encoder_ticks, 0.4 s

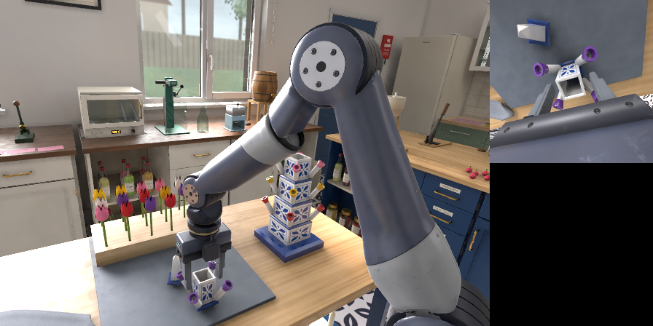R joints -17 36 96 0 49 23, 463 126 82, 0 0 -100, -10 -99 0, 66. Torso joints 584. Base. Camera -6 386 553, 75 -57 -34, -59 -80 5
1852,2457,3135,2049,2600,2310,66,584,0,0,2048

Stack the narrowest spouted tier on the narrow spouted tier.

1852,2468,3140,2050,2583,2310,66,584,0,0,2048
